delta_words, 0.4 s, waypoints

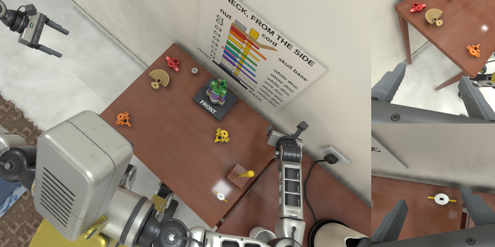R 364 1009 202, 20 84 50, 93 0 -37, 80. L -438 870 497, 67 73 -12, -17 0 -99, 80. Base. Camera 1117, 0 97 23, 100 0 0

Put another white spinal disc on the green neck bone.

R right 11 down 48 away 7 tipnear 2 cw 19 tipleft 1 L right 0 B500500500
